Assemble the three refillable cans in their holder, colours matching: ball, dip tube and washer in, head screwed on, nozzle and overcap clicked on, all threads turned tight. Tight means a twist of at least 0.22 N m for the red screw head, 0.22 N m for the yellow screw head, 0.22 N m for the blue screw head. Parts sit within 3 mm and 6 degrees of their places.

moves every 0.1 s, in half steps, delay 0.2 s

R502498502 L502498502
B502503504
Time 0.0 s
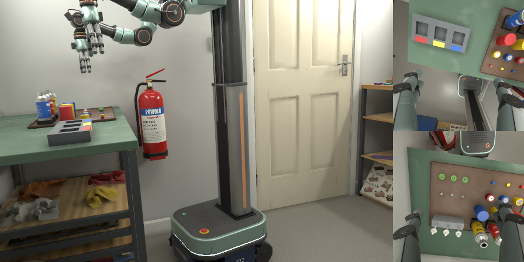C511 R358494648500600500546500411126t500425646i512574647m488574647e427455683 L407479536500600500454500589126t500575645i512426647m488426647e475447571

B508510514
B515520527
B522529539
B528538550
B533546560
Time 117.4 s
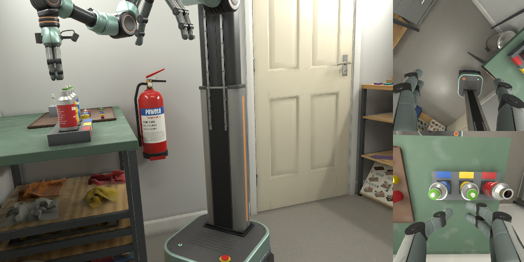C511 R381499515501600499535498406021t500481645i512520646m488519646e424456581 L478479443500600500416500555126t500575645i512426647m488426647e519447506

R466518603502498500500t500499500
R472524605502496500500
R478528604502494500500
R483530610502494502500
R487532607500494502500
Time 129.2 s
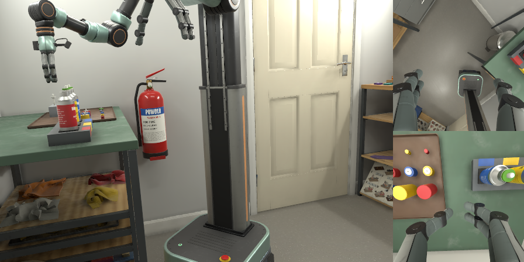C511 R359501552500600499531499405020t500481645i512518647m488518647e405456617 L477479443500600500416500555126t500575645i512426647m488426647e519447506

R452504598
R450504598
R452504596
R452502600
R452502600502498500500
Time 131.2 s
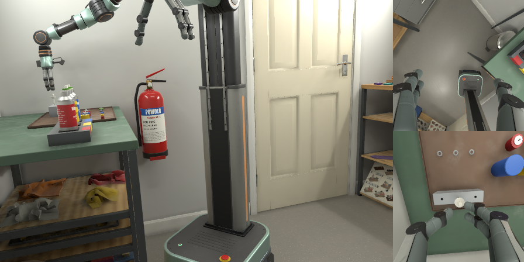C511 R315513644504600497529496404020t500481645i512518647m488518647e387425652 L477479444500600500416500555126t500575645i512426647m488426647e519447506

hold
hold
R504510500
R504522498
R504524496
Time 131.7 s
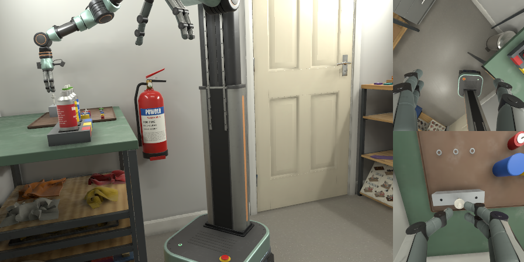C511 R315515644503600497529496404020t500481645i512518647m488518647e387426651 L477479444500600500416500555126t500575645i512426647m488426647e519447506

R504518498
R506510500
hold
hold
hold
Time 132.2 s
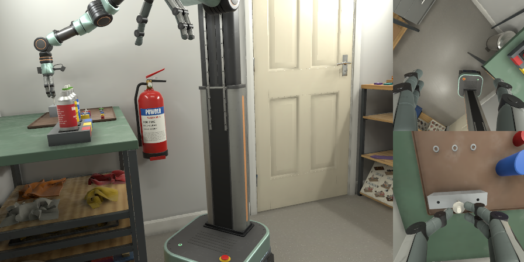C511 R316520644503600497529496404020t500481645i512518647m488518647e387429647 L477479443500600500416500555126t500575645i512426647m488426647e519447506

Rt500504500i500495500m500495500
Rt500505500i500494500
Ri500494500m500494500
Rt500505500i500494499m500494499
Rt500505500i500494499m500494499
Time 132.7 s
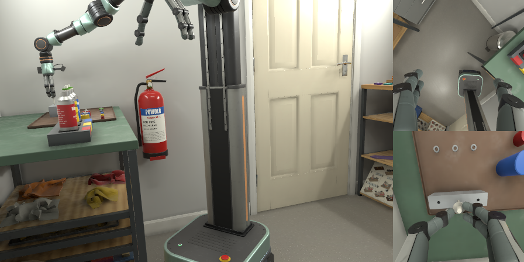C511 R316520644503600497529496404011t500486645i512513647m488514647e387429647 L477479443500600500416500555126t500575645i512426647m488426647e519447506

Rt500499500i500499499m500495500
Rt500499500m500496500
Rm500496500
Rt500503499i500497499m500500499
Rt500506498i500495499m500498499
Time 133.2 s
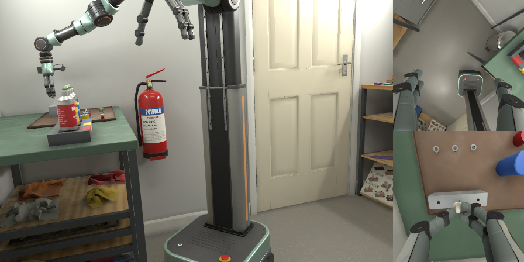C511 R316520644503600497529496404006t500486646i512512647m488507647e387429647 L477479443500600500416500555126t500575645i512426647m488426647e519447506

R504492502t500504498i500496499m500500499
R502472502
R502450502502500502500
R502426504
R506414498t500502500
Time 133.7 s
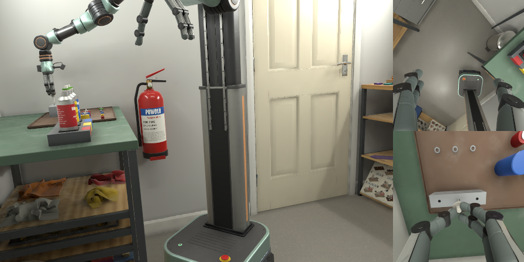C511 R315515644503600498529497404002t500489644i512510646m488507645e387425652 L477479443500600500416500555126t500575645i512426647m488426647e519447506

R514424471502498498500
R519444442503498494500m500499500
R527466417504498496500
R536480401
R542488396502498500500
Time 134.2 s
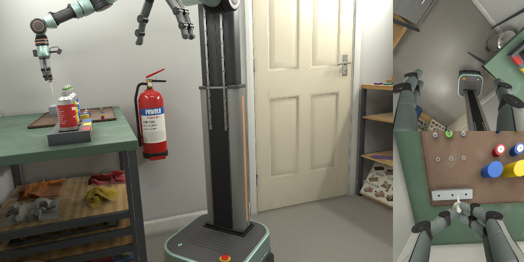C511 R318498633505600501530499405002t500489645i512510646m488506645e385410659 L477479443500600500416500555126t500575645i512426647m488426647e519447506

R546488396500496502500
R548490396
R548490400498498502500
R548490398496500502500
R550492398496500504500
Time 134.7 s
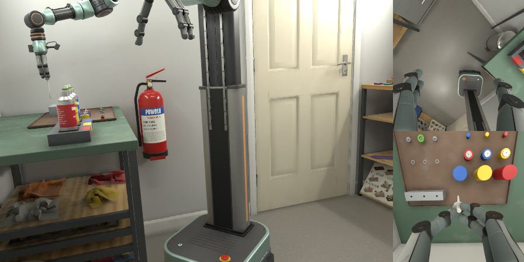C511 R330496604504600501532500405002t500489645i512510646m488506645e386421655 L477479444500600500416500555126t500575645i512426647m488426647e519447506

R552492397
R550490400498500502500
R550490400496500502500
R550490402
R552490401496500502500
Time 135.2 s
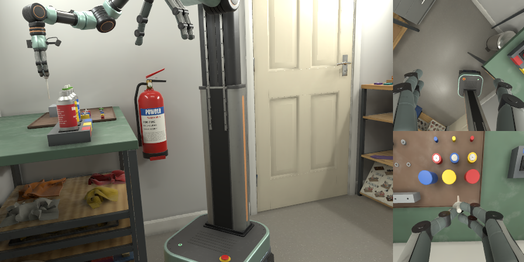C511 R343494573501600499532499405002t500490645i512510646m488506645e392440639 L477479443500600500416500555126t500575645i512426647m488426647e519447506

R552490399
R550492402496502502500
R550490402
R552488401496502500500
R552488401494502500500
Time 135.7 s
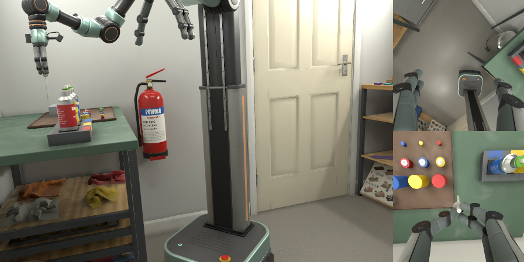C511 R355492548499600496531497405002t500490645i512510646m488506645e401453613 L477479443500600500416500555126t500575645i512426647m488426647e519447506

R552488405494500502500
R554486403496500502500
R554480405
R557478407498502500500
R561474409
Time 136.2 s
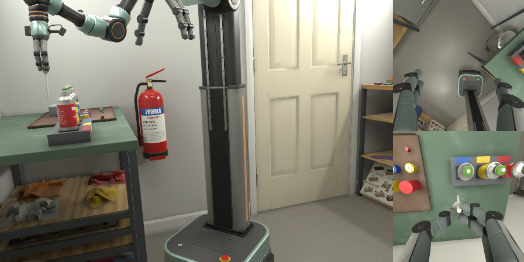C511 R369489521498600493530494405002t500490645i512510646m488506645e414454587 L477479443500600500416500555126t500575645i512426647m488426647e519447506

R561470413500500500500
R563466413502500498500
R565464416504500498500
R566464422504500498500
R566468426502500496500
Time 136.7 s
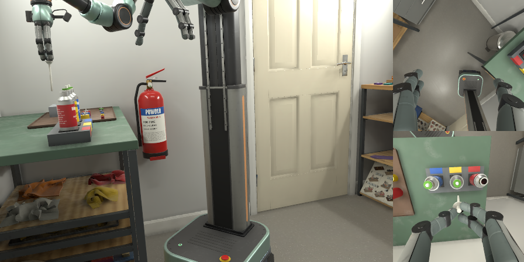C511 R387480494500600495529495405001t500490645i512510646m488506645e425445565 L478479443500600500416500555126t500575645i512426647m488426647e519447506

R555488441502500496500
R541510461502500496500
R523518482502500498500
R506516496
R498510504
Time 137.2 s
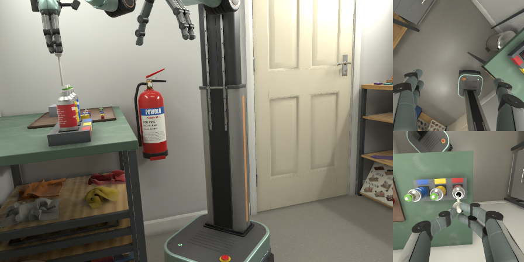C511 R398481482503600497529497404001t500490645i512510646m488506645e430435555 L478480443500600500416500555126t500575645i512426647m488426647e519447506

hold
hold
hold
hold
hold
hold
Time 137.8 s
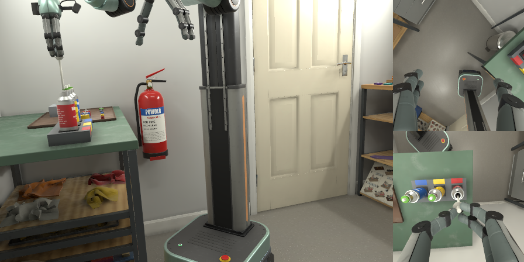C511 R397482482503600497529496404001t500490645i512510646m488506645e430435555 L478480443500600500416500555126t500575645i512426647m488426647e519447506

R498500504
hold
R500498504
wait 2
R502502502502500500500
R502508502
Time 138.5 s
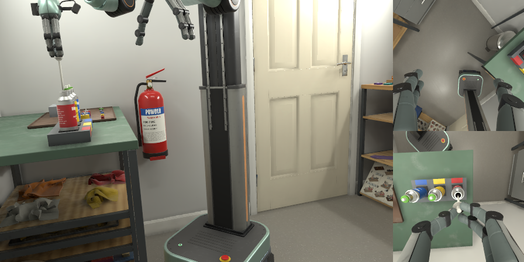C511 R397482482503600497529496404001t500490645i512510646m488506645e430435555 L478479443500600500416500555126t500575645i512426647m488426647e519447506

R502524502
R500542504
R500562504
R500574504
R500570504
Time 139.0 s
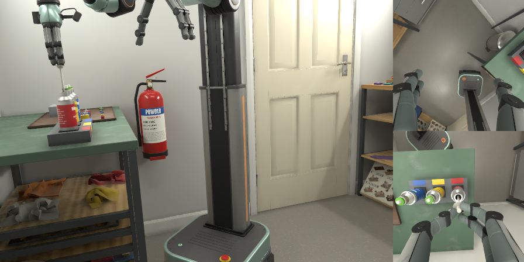C511 R397491482503600498529497404001t500490645i512511646m488506645e429436555 L478479443500600500416500555126t500575645i512426647m488426647e519447506

R502558504
R502538502t500502499
R502522504
R502508504500500500500
hold
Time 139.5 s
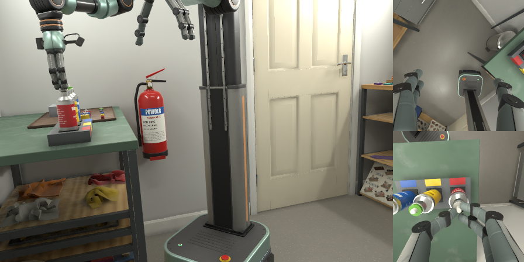C511 R397506482503600498529497404001t500490645i512511646m488506645e428435555 L478479443500600500416500555126t500575645i512426647m488426647e519447506

hold
hold
R500496504t500501500i500499500
R500494504t500499500i500499500
Rt500498500i500502500m500502500
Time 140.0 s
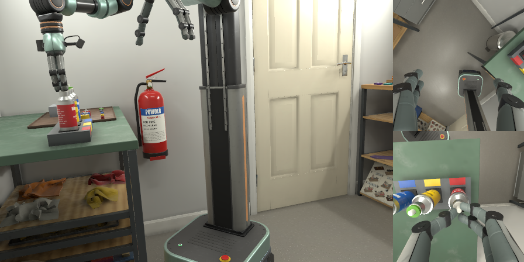C511 R397506481503600498529498404002t500490645i512511647m488506645e427434555 L478480443500600500416500555126t500575645i512426647m488426647e519447506

R502492504t500497500i500503500m500503500
R502476506t500496500i500504500m500505500
R502458506t500494500i500506500m500509501
R502454504m500509501
R502462504
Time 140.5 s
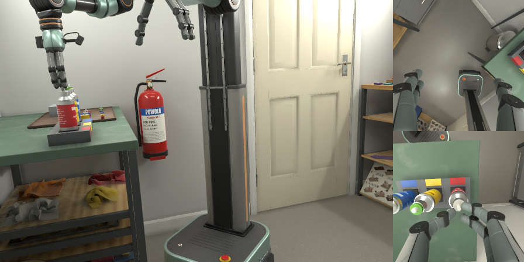C511 R397501482503600498529498404011t500485645i512515647m488511646e428435556 L478480443500600500416500555126t500575645i512426647m488426647e519447506

R502478504t500498501
Rm500502500
hold
hold
R500498504 B500504502
B498516507
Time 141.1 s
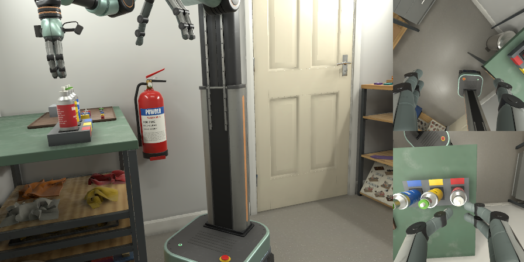C511 R397496482503600498529498404020t500481646i512518647m488518646e429436555 L478480443500600500416500555126t500575645i512426647m488426647e519447506

B496532513
B493545518
B492551521
B493548520
B495539516
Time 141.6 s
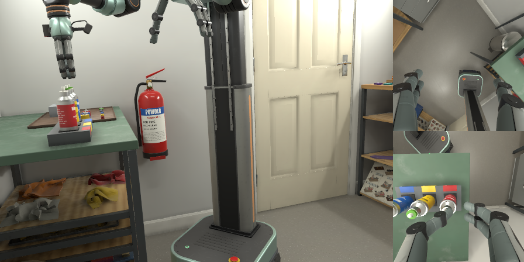C511 R415497471504600498533497406020t500481646i512518647m488518646e448436544 L497479436501600500414501551126t500575645i512426647m488426647e541448500

B497524510
hold
hold
hold
hold
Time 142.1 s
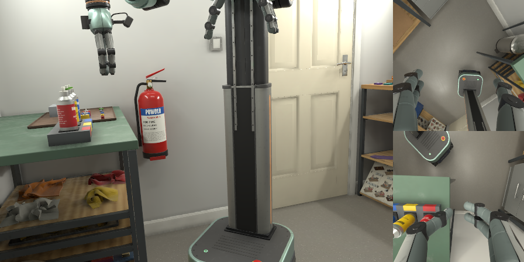C511 R434497461503600499537498407020t500481646i512518647m488518646e459436537 L518479429500600500412500547126t500575645i512426647m488426647e553447496

hold
hold
hold
hold
hold
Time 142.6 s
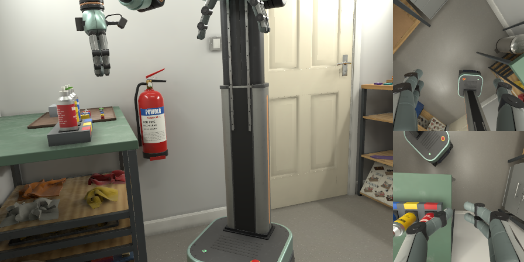C511 R435496460503600499537498407020t500481646i512518647m488518646e460436537 L519480429500600500412500547126t500575645i512426647m488426647e554447496

hold
R488504527500504500500t500494500i500506500m500506500
R482510550502508500500t500492500i500508500m500508500 L504498502
R472516577502510500500
R463518591502512500500
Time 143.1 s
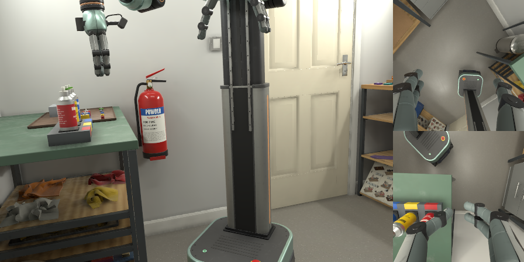C511 R432498464503600499535498406025t500478646i512520647m488520646e460441541 L517480429500600500412500547126t500575645i512426647m488426647e554447496

R458522602502514500500
R458522600500514502500
R458524604500514502500
R462522599502514500500
R462520599502514500500
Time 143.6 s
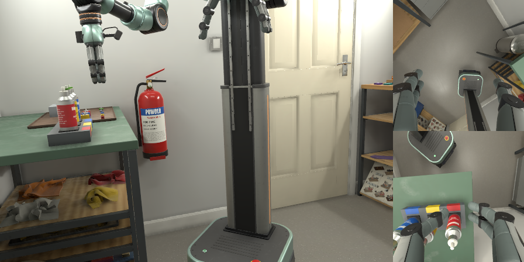C511 R423503489502600499524499403035t500473646i512526647m488526646e457457562 L518479429500600500412500547126t500575645i512426647m488426647e554447496

R462520599500514502500
R464520599500512502500
R464522601500512500500
R462522603500512500500
R462520603500512500500
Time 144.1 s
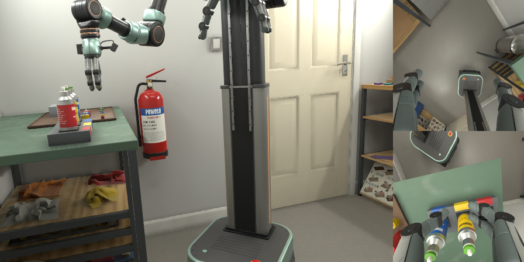C511 R412509516501600499512499401036t500473646i512526647m488526646e449464588 L518479429500600500412500547126t500575645i512426647m488426647e554447496

R464520599502512500500
R464520599502514500500
R464520599500514500500
R464518601500512500500
R462520603500512500500
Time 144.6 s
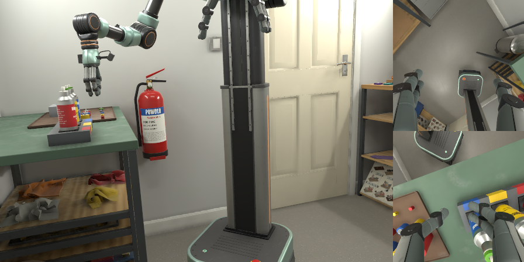C511 R401516546501600499498500400036t500473646i512526647m488526646e436457617 L518479429500600500412500547126t500575645i512426647m488426647e554447496

R462520603500512498500
R464518601502512498500
R466516599502514500500
R466518601502514500500
R466518601502514498500
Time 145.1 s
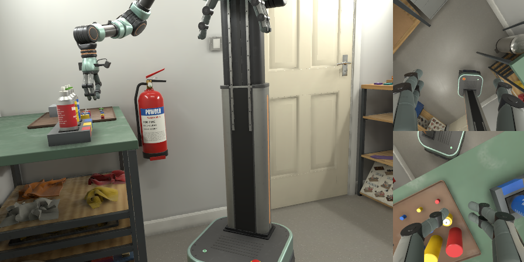C511 R391522573502600500486501401036t500473646i512526647m488526646e424436640 L518479430500600500412500547126t500575645i512426647m488426647e554447495

R464516603502514498500
R466514603502514498500
R468514601502516498500
R470514601504516498500
R470512603504518498500
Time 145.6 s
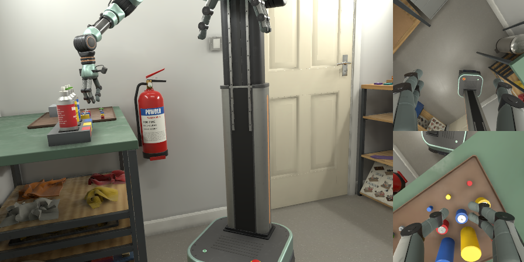C511 R382527598504600501474502403036t500473646i512526647m488526646e416415647 L518479429500600500412500547126t500575645i512426647m488426647e554447495

R470510605502518498500
R473508607502518498500
R477506606504518498500
R479502606502518498500
R483500606502518500500
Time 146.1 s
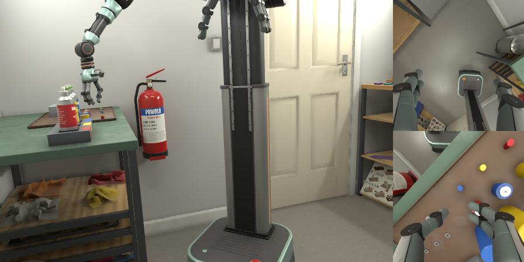C511 R374530626507600503458506409036t500473646i512526647m488526646e415411649 L518479429500600500412500547126t500575645i512426647m488426647e554447495

R487498605500520502500
R491500605500520506500
R497510585499518510500
R503520562497516514500
R505524532497508510500
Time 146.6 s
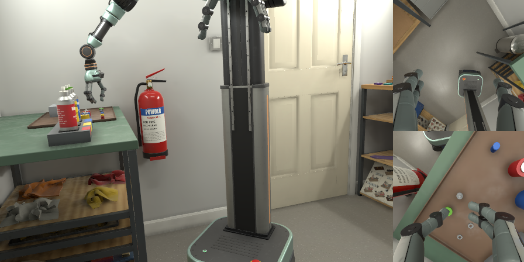C511 R369532656505600501441504419036t500473646i512526647m488526646e420415653 L518479430500600500412500547126t500575645i512426647m488426647e554447495

R505524512
R504514500
R502504498
hold
hold
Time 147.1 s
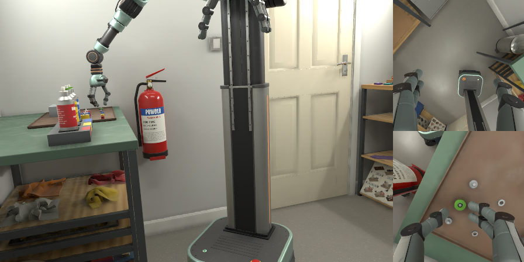C511 R369537660500600500438500421036t500473646i512526647m488526646e424421653 L518479429500600500412500547126t500575645i512426647m488426647e554447495

hold
hold
R504496500
R506496498
hold
hold
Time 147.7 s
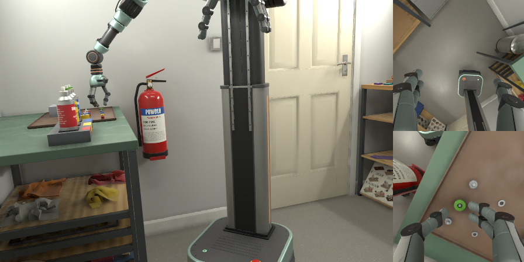C511 R369537660500600500438500421036t500473646i512526647m488526646e424421653 L518479429500600500412500547126t500575645i512426647m488426647e554447495

hold
R504508500
R504520500
R504524498
R506520498
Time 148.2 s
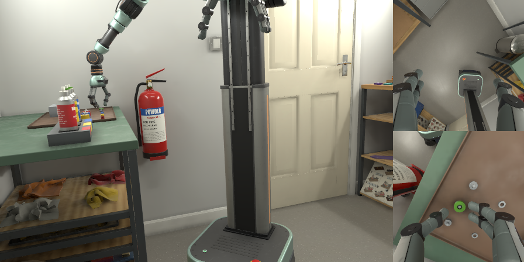C511 R370540660500600500438500421036t500473646i512526647m488526646e425424652 L518479430500600500412500547126t500575645i512426647m488426647e554447495

hold
hold
hold
R502498502
hold
hold
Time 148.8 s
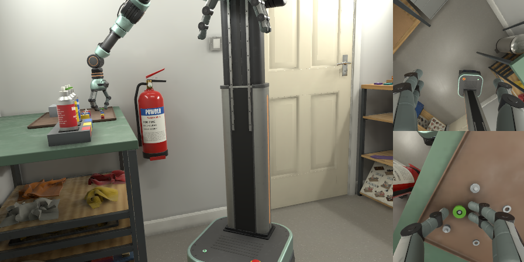C511 R370542659500600500438500421036t500473646i512526647m488526646e426428651 L518479429500600500412500547126t500575645i512426647m488426647e554447495

Rt500505500i500495500m500496500
Rt500506500m500495500
Ri500495500
Rt500506500i500495500m500495500
Rt500506500i500495500m500495500
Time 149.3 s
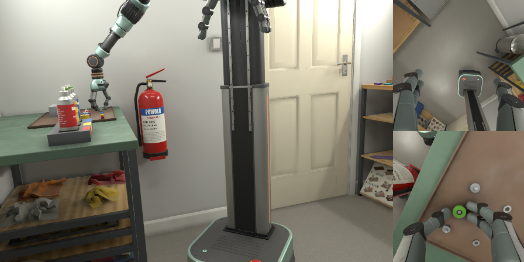C511 R370542659500600500438500421026t500478646i512522647m488522646e426428650 L518479429500600500412500547126t500575645i512426647m488426647e554447495

Rt500506500i500495500
Rt500506500i500495500m500495500
Rt500501500i500499500m500499500
Rt500504498i500497499m500497499
Rt500506497i500496498m500496498
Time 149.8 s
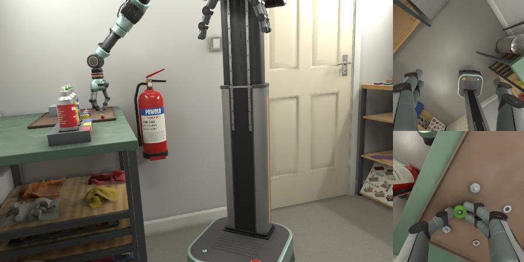C511 R370542659500600500438500421018t500483646i512517647m488518647e426428651 L518479429500600500412500547126t500575645i512426647m488426647e554447495

R502494502
R502476502t500507498i500495499m500495499
R502456496i500495499
R502448472502492496500t500506498
R503454442503484492500m500494498
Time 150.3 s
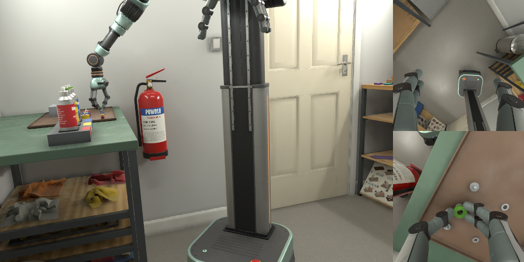C511 R370538659500600500438500421016t500485646i512517647m488518647e424421653 L517479430500600500412500547126t500575645i512426647m488426647e554447495

R505464411503480492500
R507478395502478494500
R511484391500478496500
R515482388500478498500
R517480392500480498500
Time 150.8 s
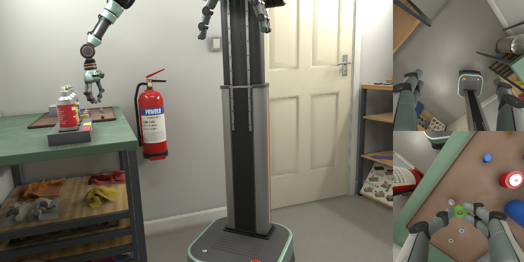C511 R371530636506600503454505411015t500484646i512517647m488518647e415409649 L517480429500600500412500547126t500575645i512426647m488426647e554447495

R519478394498480498500
R521476394496482500500
R524472396496482502500
R527468393496480502500
R528468395496482502500
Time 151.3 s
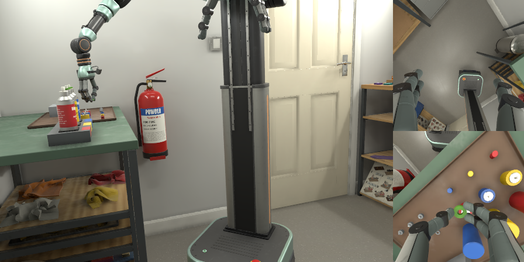C511 R376524603505600503473504404015t500484646i512517647m488518647e412410645 L518479430500600500412500547126t500575645i512426647m488426647e554447495

R528468399498484502500
R530464399498482502500
R532464399496482502500
R530464401496484502500
R530464399496486502500
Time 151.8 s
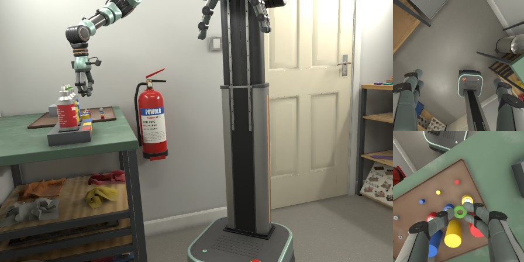C511 R382516578503600501488502401015t500484646i512517647m488518647e417426641 L518479429500600500412500547126t500575645i512426647m488426647e554447495

R532464399498486502500
R532464399498486500500
R532462399498484500500
R532464399498484502500
R528466399498486502500
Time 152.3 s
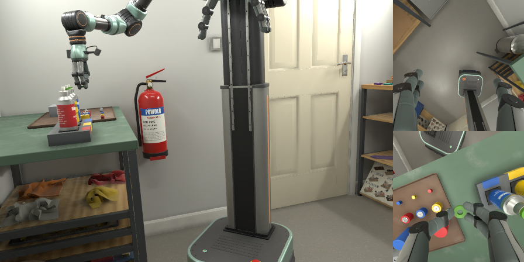C511 R390505547502600499504499400015t500484646i512517647m488518647e425448621 L518479429500600500412500547126t500575645i512426647m488426647e554447496

R525468394498488500500
R522474396500490500500
R517478392500490502500
R513480393500490502500
R511482393500488500500
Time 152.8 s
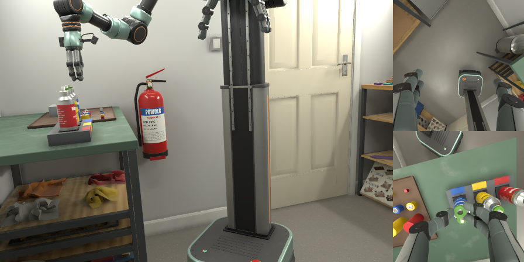C511 R395499521501600499513499401015t500484646i512517647m488517647e435457588 L518479429500600500412500547126t500575645i512426647m488426647e554447496

R511484391500488502500
R511488391500490502500
R512494397500490502500
R509508415500488502500
R507524437500488502500
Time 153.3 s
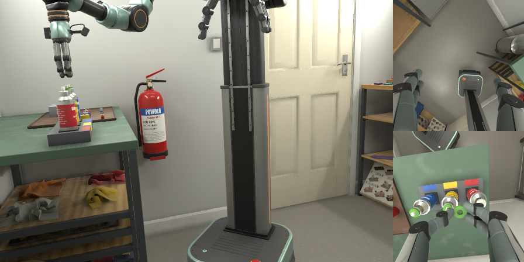C511 R397496491501600500523500403015t500484646i512517647m488517647e440447557 L518479429500600500412500547126t500575645i512426647m488426647e554447496

R504528470
R502520494
hold
hold
R502498504
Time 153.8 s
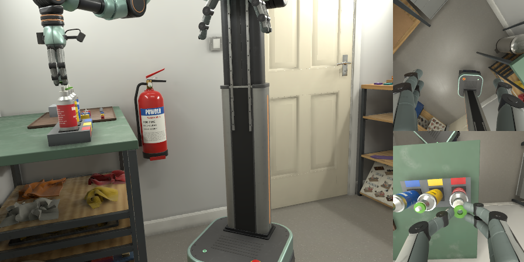C511 R398502482500600501529501404015t500484646i512517647m488517647e440440549 L518479429500600500412500547126t500575645i512426647m488426647e554447496

hold
hold
hold
R500498504i500494498
R500498506
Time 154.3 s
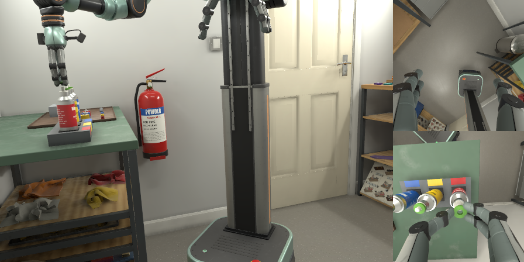C511 R398502482500600500528500404015t500484646i512517647m488517647e440440549 L518480429500600500412500547126t500575645i512426647m488426647e554447496

hold
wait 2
R504500504
R504504504
R504506504
R502504504
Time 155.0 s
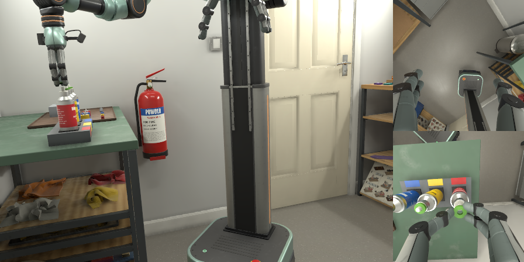C511 R398503482500600500528500404015t500484646i512516647m488517647e441440550 L518480429500600500412500547126t500575645i512426647m488426647e554447496

R502502504498498500500
hold
R502498504500500500500
hold
hold
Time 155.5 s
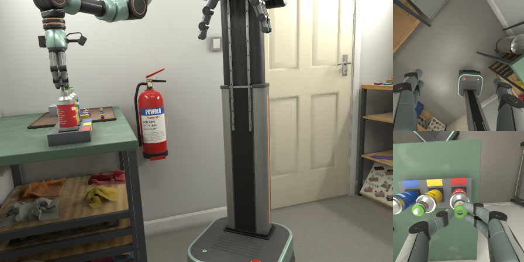C511 R398504482500600500529499404015t500484646i512516647m488517647e441441550 L518479429500600500412500547126t500575645i512426647m488426647e554447496

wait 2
R502498502
R502500502
R502504504
R502506504
R502510504
